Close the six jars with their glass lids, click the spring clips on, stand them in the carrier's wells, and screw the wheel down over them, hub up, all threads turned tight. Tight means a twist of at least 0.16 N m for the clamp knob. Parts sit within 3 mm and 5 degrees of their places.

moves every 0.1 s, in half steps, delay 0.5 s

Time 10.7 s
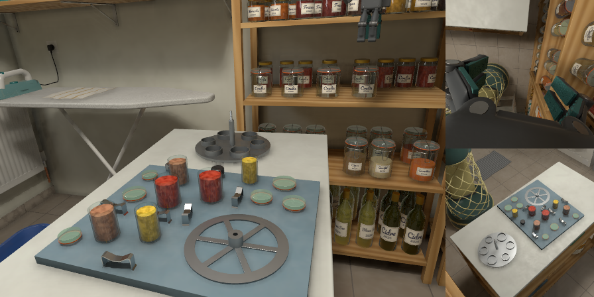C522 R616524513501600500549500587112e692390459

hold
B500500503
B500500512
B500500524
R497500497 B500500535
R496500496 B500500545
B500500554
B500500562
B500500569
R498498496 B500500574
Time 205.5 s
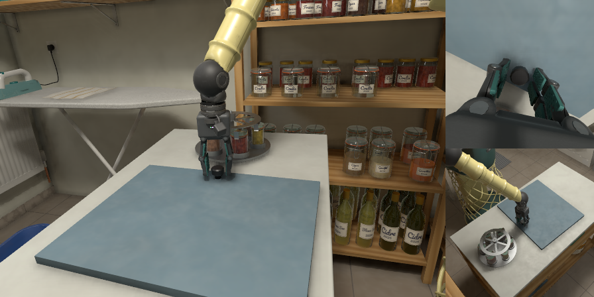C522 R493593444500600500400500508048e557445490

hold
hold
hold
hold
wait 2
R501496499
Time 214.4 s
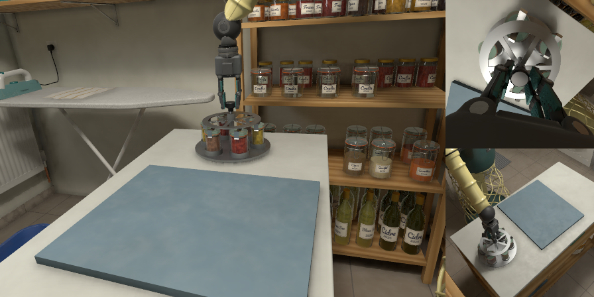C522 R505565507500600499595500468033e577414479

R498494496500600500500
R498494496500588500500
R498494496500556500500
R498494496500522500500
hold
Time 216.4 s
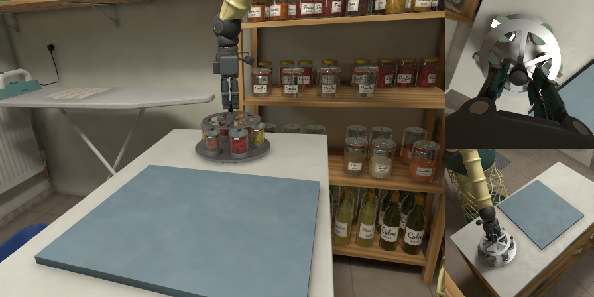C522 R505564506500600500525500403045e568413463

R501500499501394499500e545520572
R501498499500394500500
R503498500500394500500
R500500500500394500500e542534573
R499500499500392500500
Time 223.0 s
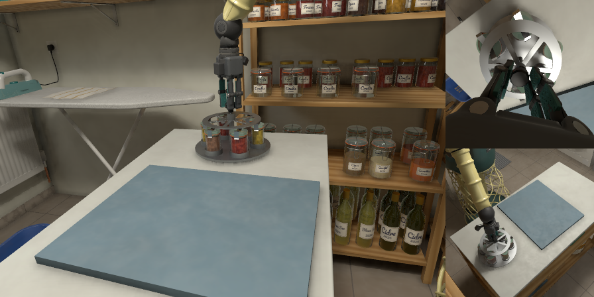C522 R505565507499600500531500405033e569413465

hold
hold
R501500496499498499512
hold
hold
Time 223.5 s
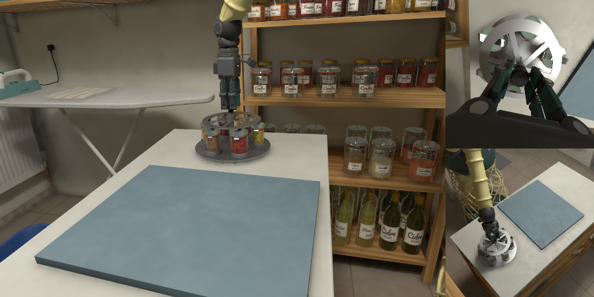C522 R505565507500600501466500406033e561415452

R500500500
R500500500500488500500
R500500500500458500500
R501498499500428500500e531492552
R503498500500408500500
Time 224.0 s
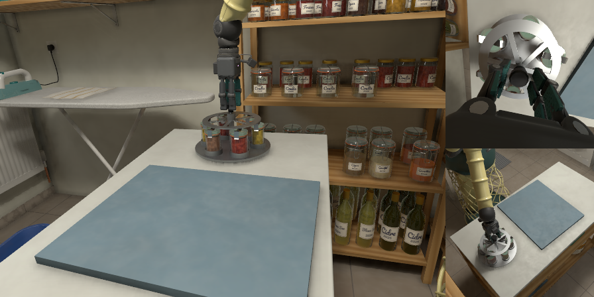C522 R506565506500600500466500406045e560415452

R500500500500396500500e544496571
R499500499500394500500
R499500499500392500500e545504572
R500498500500392500500
R501498501500394500500e547512574
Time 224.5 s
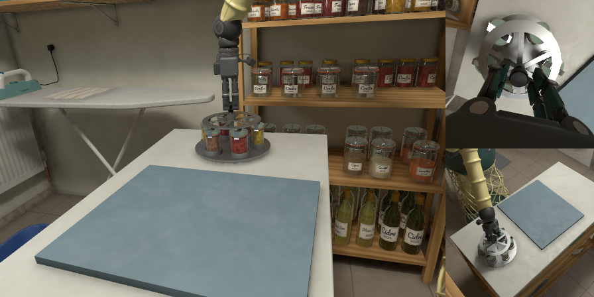C522 R506565506500600500515500401046e566413461

R501498499500394500500
R500500497500394500500e545522572
R499500499500394500500
R500500500500392500500e545530572
R501500499500394500500e545536572
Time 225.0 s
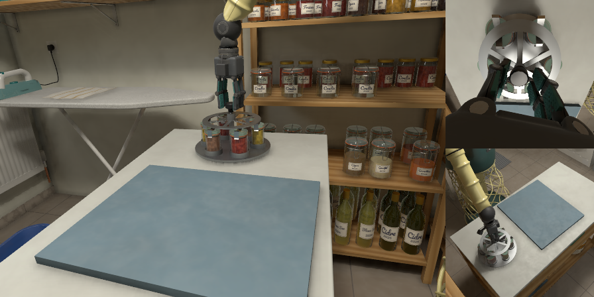C522 R505565507500600500592500462045e578415481

R501500499500394500500
R501500499501394501500e541542566
R500500497501392501500
R501500499501392499500e534548557
R500500500501394499500
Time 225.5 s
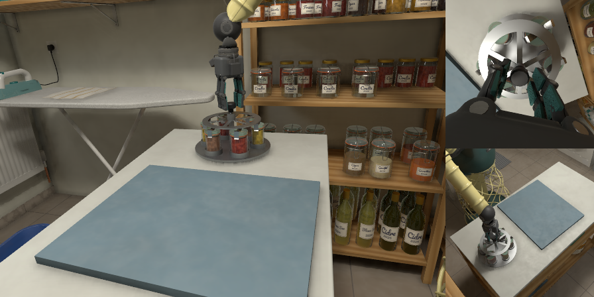C522 R505565506500600499580500560045e591423501

R500500500500394500500e531550549
R500498497500392500500
R501498499500392500500e527550542
R500500497500392500500
R501500499500394500500e519546533
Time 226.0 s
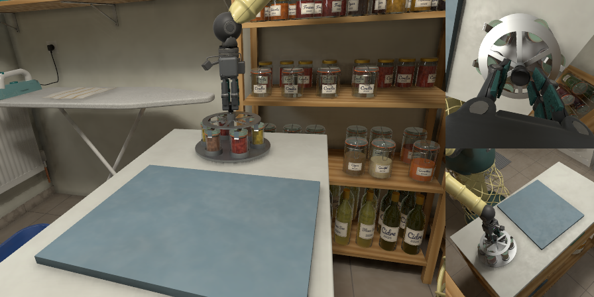C522 R505565506500600500491500600045e601435517

R499500499500394500500
R500500497500396500500e514540526
R501498499500398500500
R501498499501396501500e514536520
R500500497501396501500
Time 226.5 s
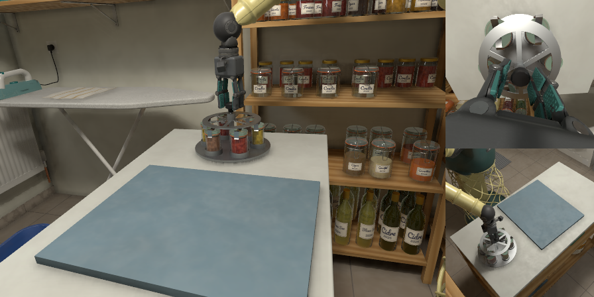C522 R505565506500600500415500552045e607445526

R500500497500398500500e508530515
R500498500501400499500
R500500500500406500500e508526512
R500500497500418500500
R501498499500450500500
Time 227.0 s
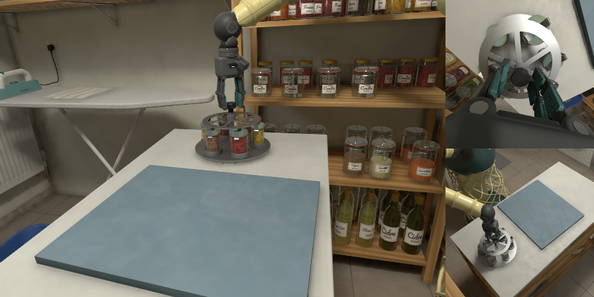C522 R505565506500600500415500448045e611457534

R500498497500482500500
R500498497
R499498499500500500482
R500498500
hold
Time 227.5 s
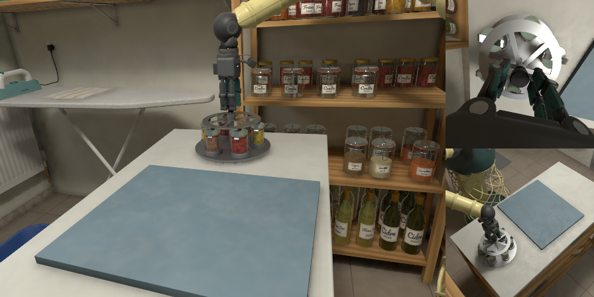C522 R505565506500600500475500403045e613463536

hold
hold
hold
R501500499500534500490e499498499
R501500499500570500500
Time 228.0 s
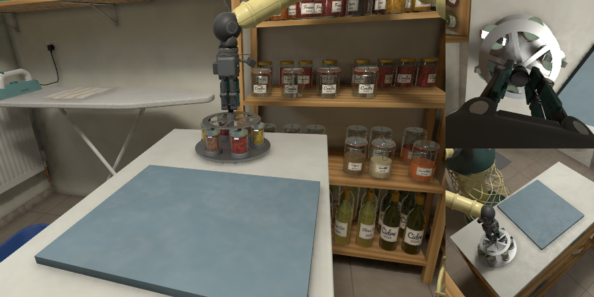C522 R505565506500600500477500403034e613463536

R501500499500590500500e495480490
R501500499500598500500
R501500499500602500500e492474488
R501500499500602500500
R501500499500604500500e491470484
R501500499500604500500
R503500500500604500500e489466479
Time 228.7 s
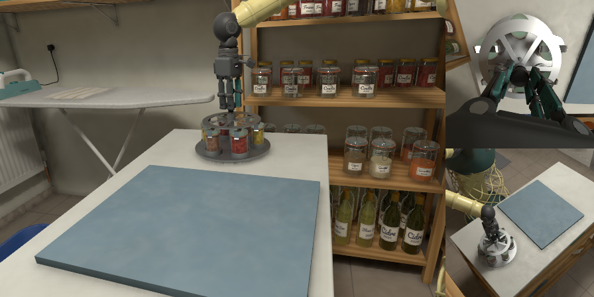C522 R505565506500600500430500429034e611459534

R504500498500606500500
R504500498500608500500e484460473
R504500498500608500500
R504500498500608500500e478456464
R504500498501608499500
